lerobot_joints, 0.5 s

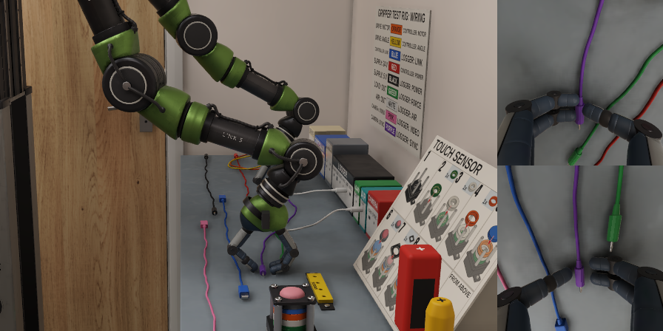R joints 8 17 57 -6 -113 -9, 465 -288 0, 0 0 -100, 100 0 0, 22, tips 0 -19 129, 12 20 131, -12 20 131. L joints 8 34 27 9 -100 12, 535 264 -4, 0 0 -100, -93 -36 0, 4, tips 0 11 125, 12 -10 128, -12 -11 128. Torso joints 825. Base. Camera 377 -1596 527, 4 97 -23, 100 -4 1
{"right_j1.pos": 8.3, "right_j2.pos": 16.6, "right_j3.pos": 56.7, "right_j4.pos": -6.1, "right_j5.pos": -112.9, "right_j6.pos": -8.9, "right_grip.pos": 17, "right_thumb_x.pos": 0.0, "right_thumb_y.pos": -18.7, "right_thumb_z.pos": 128.9, "right_index_x.pos": 11.5, "right_index_y.pos": 20.0, "right_index_z.pos": 131.2, "right_middle_x.pos": -11.5, "right_middle_y.pos": 20.1, "right_middle_z.pos": 131.3, "left_j1.pos": 7.5, "left_j2.pos": 34.2, "left_j3.pos": 27.1, "left_j4.pos": 8.8, "left_j5.pos": -100.1, "left_j6.pos": 12.3, "left_grip.pos": 3, "left_thumb_x.pos": 0.0, "left_thumb_y.pos": 11.2, "left_thumb_z.pos": 125.4, "left_index_x.pos": 11.5, "left_index_y.pos": -9.6, "left_index_z.pos": 128.0, "left_middle_x.pos": -11.5, "left_middle_y.pos": -10.9, "left_middle_z.pos": 128.0, "t1.pos": 824.8, "forward.pos": 0.0, "left.pos": 0.0, "turn_left.pos": 0.0}

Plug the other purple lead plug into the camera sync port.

{"right_j1.pos": 8.6, "right_j2.pos": 12.8, "right_j3.pos": 63.7, "right_j4.pos": -5.2, "right_j5.pos": -112.3, "right_j6.pos": -7.5, "right_grip.pos": 28, "right_thumb_x.pos": 0.0, "right_thumb_y.pos": -30.9, "right_thumb_z.pos": 132.0, "right_index_x.pos": 11.5, "right_index_y.pos": 22.3, "right_index_z.pos": 130.2, "right_middle_x.pos": -11.5, "right_middle_y.pos": 22.0, "right_middle_z.pos": 130.2, "left_j1.pos": 7.5, "left_j2.pos": 34.8, "left_j3.pos": 24.8, "left_j4.pos": 8.8, "left_j5.pos": -98.8, "left_j6.pos": 12.1, "left_grip.pos": 0, "left_thumb_x.pos": 0.0, "left_thumb_y.pos": 2.6, "left_thumb_z.pos": 121.4, "left_index_x.pos": 11.5, "left_index_y.pos": -2.0, "left_index_z.pos": 125.0, "left_middle_x.pos": -11.5, "left_middle_y.pos": -2.3, "left_middle_z.pos": 125.0, "t1.pos": 823.9, "forward.pos": 0.0, "left.pos": 0.0, "turn_left.pos": 0.0}
